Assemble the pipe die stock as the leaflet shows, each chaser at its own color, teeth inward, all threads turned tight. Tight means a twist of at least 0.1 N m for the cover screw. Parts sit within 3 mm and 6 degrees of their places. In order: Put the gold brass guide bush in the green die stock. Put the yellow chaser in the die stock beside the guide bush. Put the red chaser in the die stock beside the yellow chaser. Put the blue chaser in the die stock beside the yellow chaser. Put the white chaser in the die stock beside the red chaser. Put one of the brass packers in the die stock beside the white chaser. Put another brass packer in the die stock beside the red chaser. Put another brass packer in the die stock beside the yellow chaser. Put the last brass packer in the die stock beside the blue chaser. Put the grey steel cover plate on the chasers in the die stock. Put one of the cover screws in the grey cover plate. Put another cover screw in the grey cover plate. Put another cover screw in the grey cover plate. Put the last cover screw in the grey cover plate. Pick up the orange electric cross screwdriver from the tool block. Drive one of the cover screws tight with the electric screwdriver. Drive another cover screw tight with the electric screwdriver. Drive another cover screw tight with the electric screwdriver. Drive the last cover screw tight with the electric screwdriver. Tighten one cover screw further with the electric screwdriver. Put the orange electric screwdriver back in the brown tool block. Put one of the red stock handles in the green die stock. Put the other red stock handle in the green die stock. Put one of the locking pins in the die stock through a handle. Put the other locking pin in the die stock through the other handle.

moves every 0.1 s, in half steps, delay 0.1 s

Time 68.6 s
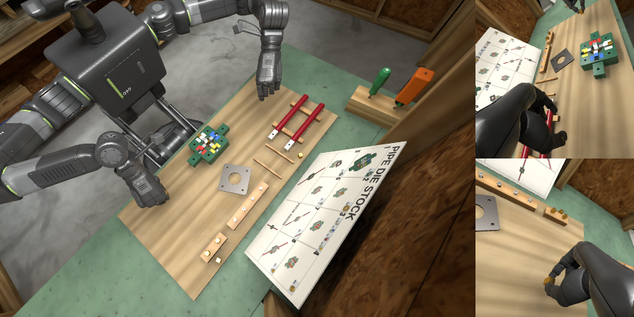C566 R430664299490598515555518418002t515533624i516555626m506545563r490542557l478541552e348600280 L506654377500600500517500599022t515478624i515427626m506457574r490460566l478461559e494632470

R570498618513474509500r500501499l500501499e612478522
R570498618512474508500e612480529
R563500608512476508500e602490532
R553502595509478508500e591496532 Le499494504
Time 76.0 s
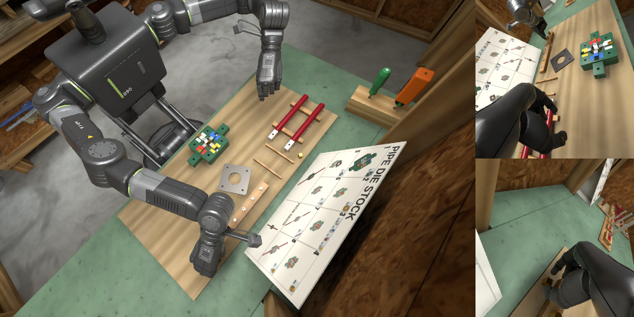C566 R467677245500600500457500410009t515530624i515563626m506543574r490540566l479539559e405621302 L506655377500600500517500599022t515478624i515427626m506457574r490460566l478461559e494631471

Rt499504500i500495500
Rt500504500i501494500
Rt500504500i501494500
Rt500505500i500499500
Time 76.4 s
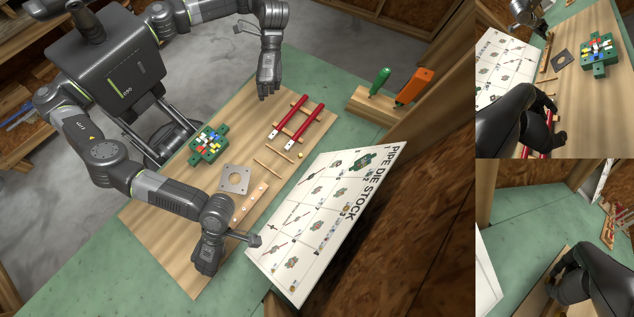C566 R467678245500600500457500410002t515533625i516558626m506544574r490540566l479539559e405621302 L506654377500600500517500599022t515478624i515427626m506457574r490460566l478461559e494631471

Rt501504499i501495498
Rt501507497i501491496m500500498r500501498l500500498
Rt501510496i502487495m500500497r500500497
Rt501511496m500500497r500500497l501500497
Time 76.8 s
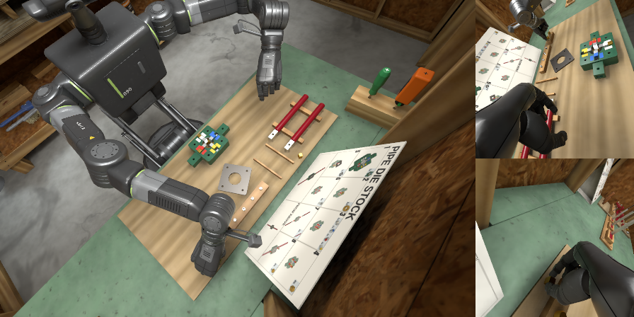C566 R467678246500600500457500410001t515534624i516556625m506544573r490540564l479539558e405621302 L506655377500600500517500599022t515478624i515427626m506457574r490460566l478461559e494631471

Rt501512496m500500497r500500497
Rm500500497r500500497l501501497
R493496502t501511497m500500497r500500497
hold
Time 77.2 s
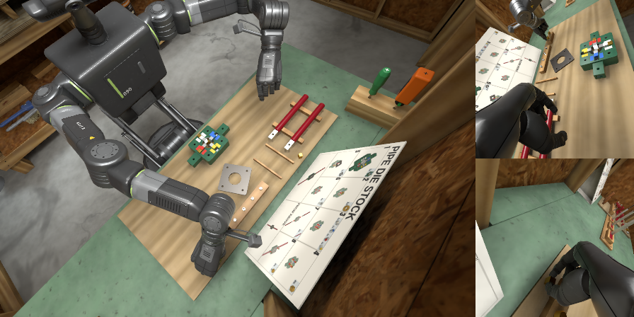C566 R467678246500600500457500410001t515534624i516556625m506544569r490540561l479540555e405621301 L506655377500600500517500599022t515478624i515427626m506457574r490460566l478461559e494631471

Rm500500497r500500497l500500498
hold
hold
R497474500m500500497r499501498l500501498
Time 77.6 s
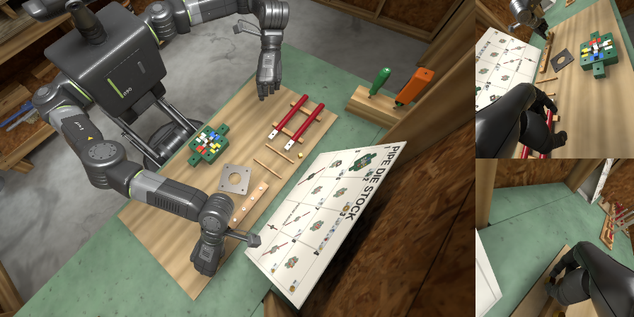C566 R467678246500600500457500410001t515534624i516556625m507544566r491540558l479540553e405621301 L506654377500600500517500599022t515478624i515427626m506457574r490460566l478461559e494631471

R496450505
R495430527504504498500
R492432559507506498500m500501498r500502499l500501499
R492450596510510495500
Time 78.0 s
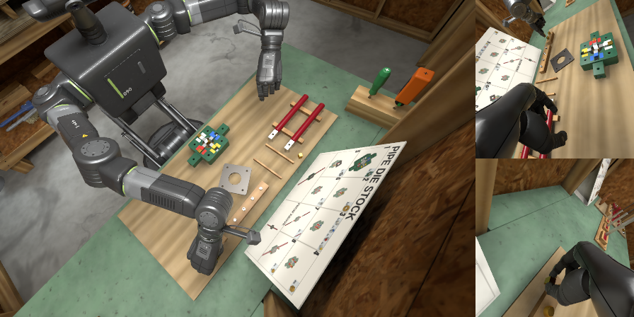C566 R467667250501600501455502411001t515534624i516556625m507544564r490541556l478541551e403614300 L506654377500600500517500599022t515478624i515427626m506457574r490460566l478461559e494631471

R490472623511512493500
R490492638514512493500
R490498644514512493500e484472497
R490500644514512493500e496476505
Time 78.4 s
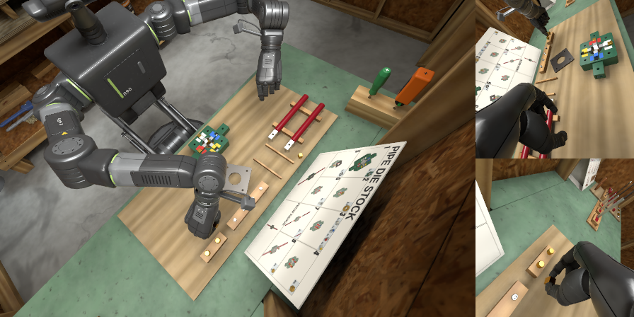C566 R466664275506599508449510415001t515534624i516556625m507545563r490542556l478542551e397606297 L506654377500600500517500599022t515478624i515427626m506457574r490460566l478461559e494631471

R490498644514514493500
R489498646514514493500
R489500646514512493500
R490500641514512493500
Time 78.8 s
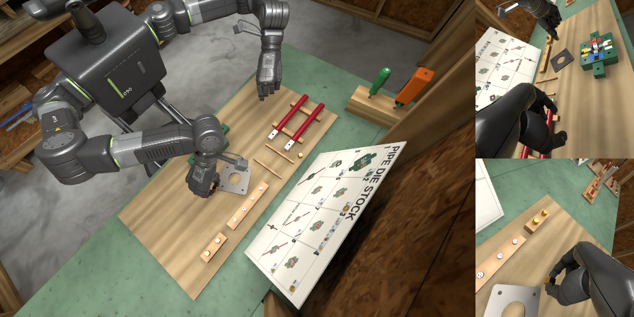C566 R464664303512598515443519420001t515534624i516556625m507545563r490542556l478542551e397602299 L506655377500600500517500599022t515478624i515427626m506457574r490460566l478461559e494631471

R491500637512512492500
R491502624511512493500
R491506606510508495500
R493514576508506497500
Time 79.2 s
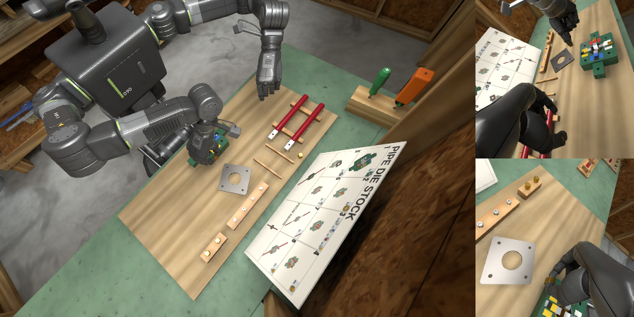C566 R463664327518596520438526426001t515534624i516556625m507545563r490542556l478542551e401602303 L506654377500600500517500599022t515478624i515427626m506457574r490460566l478461559e494631471

R494518547505504497500
R496512520
R496504507
hold
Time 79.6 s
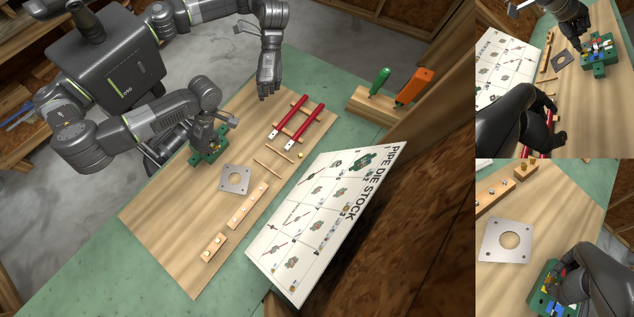C566 R463667333519596521437529428001t515534624i516556625m507545563r490542556l478542551e403603304 L506655377500600500517500599022t515478624i515427626m506457574r490460566l478461559e494631471

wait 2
R498498499
hold
R500498500
R500498500t502512496i502490497
